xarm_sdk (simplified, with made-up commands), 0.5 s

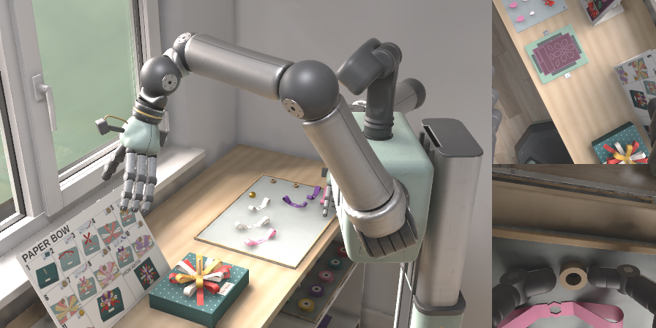R 31 -671 6, 2 3 -100, 26 96 3, 23, tips 0 -23 128, 23 101 130, 0 18 129, -23 98 133. L 589 196 551, 37 23 -90, 52 -85 -1, 126, tips 0 76 145, 23 -74 147, 0 -74 147, -23 -74 147. Base. Camera 339 1318 1167, 0 -89 -45, -100 0 -1
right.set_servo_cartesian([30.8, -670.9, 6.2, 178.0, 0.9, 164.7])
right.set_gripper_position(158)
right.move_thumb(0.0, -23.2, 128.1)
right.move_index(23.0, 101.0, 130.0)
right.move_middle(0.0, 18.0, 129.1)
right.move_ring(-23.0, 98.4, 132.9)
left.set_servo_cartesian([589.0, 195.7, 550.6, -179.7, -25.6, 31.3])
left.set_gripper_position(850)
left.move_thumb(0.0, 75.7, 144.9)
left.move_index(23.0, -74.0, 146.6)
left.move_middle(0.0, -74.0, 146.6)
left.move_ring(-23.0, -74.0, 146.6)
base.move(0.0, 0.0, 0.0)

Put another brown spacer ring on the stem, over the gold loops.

right.set_servo_cartesian([30.3, -670.3, 5.0, 178.0, 0.9, 164.7])
right.set_gripper_position(167)
right.move_thumb(0.0, -21.1, 129.1)
right.move_index(23.0, 102.6, 128.8)
right.move_middle(0.0, 18.9, 130.5)
right.move_ring(-23.0, 102.2, 129.1)
left.set_servo_cartesian([588.9, 196.3, 550.5, -179.7, -25.6, 31.4])
